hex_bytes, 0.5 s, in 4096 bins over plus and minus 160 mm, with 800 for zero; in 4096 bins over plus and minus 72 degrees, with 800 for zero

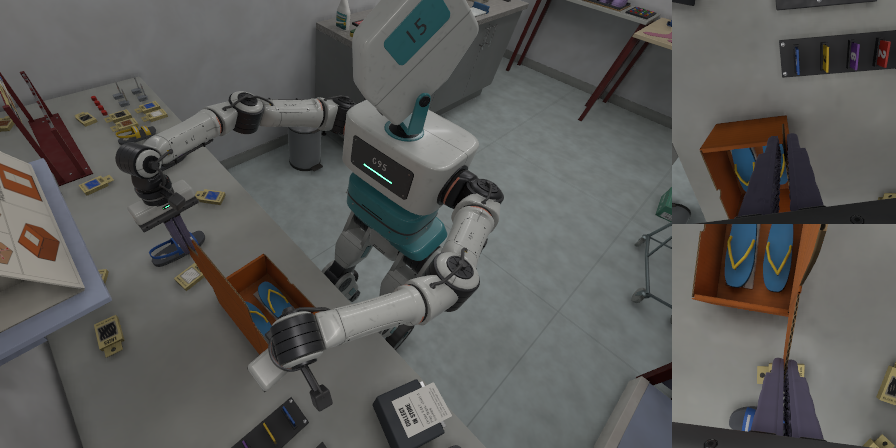R -329 699 502, 11 99 -7, -71 3 -70, 3. L -67 698 228, -16 97 20, -72 2 -69, 9. Base. Camera 1730, 5 76 65, 100 -6 0

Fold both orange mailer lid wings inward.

80E7BB7FB7F1801867F9E7FC7B88067E17FC792FFF800800800
